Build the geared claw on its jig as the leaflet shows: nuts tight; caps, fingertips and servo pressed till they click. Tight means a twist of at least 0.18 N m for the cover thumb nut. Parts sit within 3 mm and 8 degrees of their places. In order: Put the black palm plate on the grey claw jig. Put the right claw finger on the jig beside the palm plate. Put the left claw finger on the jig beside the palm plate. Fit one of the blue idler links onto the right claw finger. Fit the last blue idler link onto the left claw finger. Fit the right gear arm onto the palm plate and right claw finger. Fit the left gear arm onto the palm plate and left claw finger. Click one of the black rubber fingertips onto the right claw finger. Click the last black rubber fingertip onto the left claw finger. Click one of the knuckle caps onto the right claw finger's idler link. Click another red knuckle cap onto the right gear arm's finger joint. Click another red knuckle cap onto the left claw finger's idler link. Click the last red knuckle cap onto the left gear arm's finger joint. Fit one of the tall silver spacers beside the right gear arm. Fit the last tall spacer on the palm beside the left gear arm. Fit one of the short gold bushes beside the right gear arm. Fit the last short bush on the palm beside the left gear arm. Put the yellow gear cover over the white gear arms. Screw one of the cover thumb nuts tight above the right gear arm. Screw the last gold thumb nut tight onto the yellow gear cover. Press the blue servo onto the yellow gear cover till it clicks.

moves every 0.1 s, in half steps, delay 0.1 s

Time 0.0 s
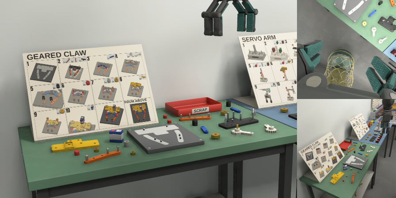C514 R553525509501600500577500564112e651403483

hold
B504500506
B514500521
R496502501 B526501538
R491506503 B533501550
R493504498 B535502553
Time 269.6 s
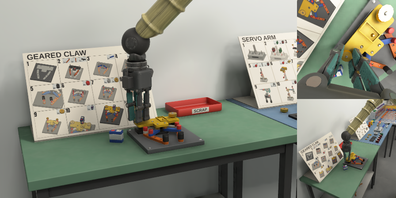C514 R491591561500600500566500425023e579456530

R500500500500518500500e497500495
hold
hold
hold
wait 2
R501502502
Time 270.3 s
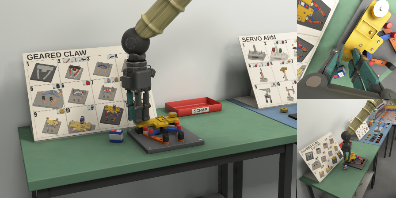C514 R491591561500600500559500419023e578456529

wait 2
R501502502500510500500
R501502502500516500500
R501502502502518499500
R501502502502518499500
hold
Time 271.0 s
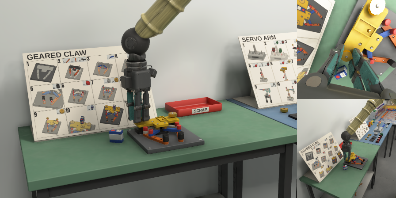C514 R491591561501600500550500413024e577456528

hold
R500500500500500500500
hold
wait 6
R500500500500500500510
hold
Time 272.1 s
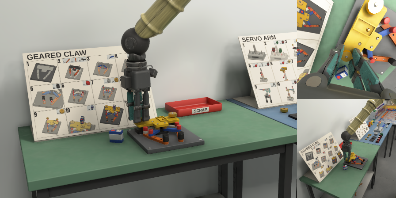C514 R491591561501600500550500413024e577456528

hold
hold
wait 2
R500474500500504500500
R500452500500502500500
R498456497500482500500
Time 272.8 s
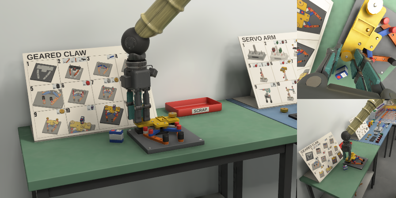C514 R491589562501600500549500413034e578455527

R494478495500458500500
R486492493500440500500e512508525
R479496487500428500500e510516532
R476496482500420500500e506524534
R474500484500414500500e505528533
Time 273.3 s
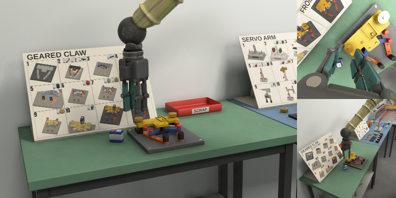C514 R488583560500600500580500440034e581454531

R474504484500414500500e503530529
R476506482500414500500e500532529
R474506484500414500500e500534529
R476508482500414500500e498536526
R474510484500414500500e496538522
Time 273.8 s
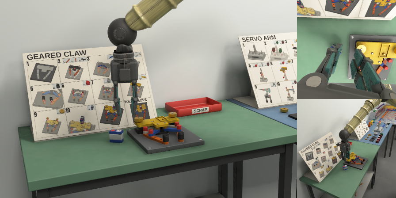C514 R482584555501600500598499518034e582462539

R477512484500414500500e495540521
R478514486500416500500e495538518
R481516486500420500500e494536516
R485516489500432500500e496532515
R487514492500444500500
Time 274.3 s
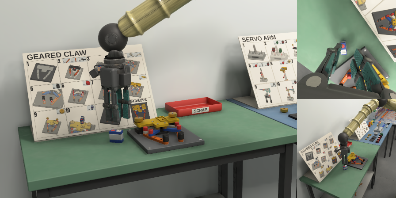C514 R475587551501600500556499583034e580472544

R494512495498460501500
R498508497499474503500
R500512500501486502500
R499518498
R499518498
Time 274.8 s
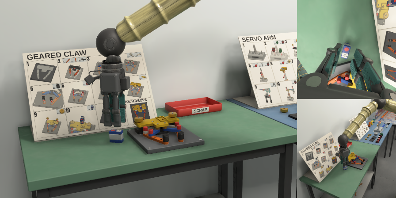C514 R474591550501600500524500597034e580477546

R500510500
hold
hold
hold
hold
R499508498
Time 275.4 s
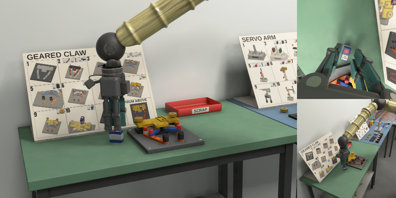C514 R474593550501600500524500597034e579479546

R498516497
R498524497
R500526500
R503522501
R500514500
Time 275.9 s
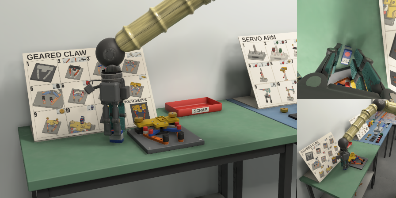C514 R473598550501600500524500597034e578481546

hold
hold
R502498499500500500466
hold
R500500500
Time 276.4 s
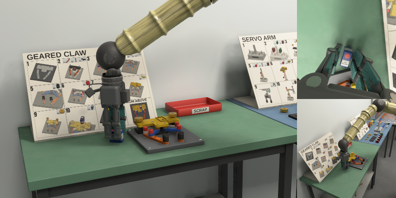C514 R473600550501600500524500597029e577482546

hold
hold
hold
R500482500e506496505
R500462500
R500446500
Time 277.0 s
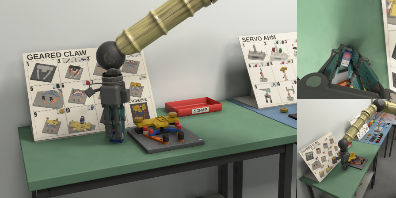C514 R473599550501600500524500597020e578482546

R502442499499496498500
R506448501499478498500
R513460505500458500500
R528464512500438500500e536486531
R538460517500424500500e550488546
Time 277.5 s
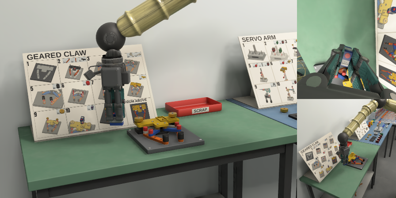C514 R475585550501600500508500600020e582475548

R549464522500416500500e558490550
R557472527499412498500e564492551
R562478528499410498500e567496551
R562482528499410498500e565500550
R562490528500410500500e565508550
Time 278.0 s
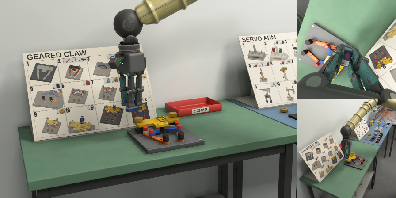C514 R490576557501600500428500570020e602472564

R562498528500408500500e567512549
R562508528499412498500e562518545
R557514527499416498500e556520539
R543522521500428500500e543522531
R531526513500442500500e527524522
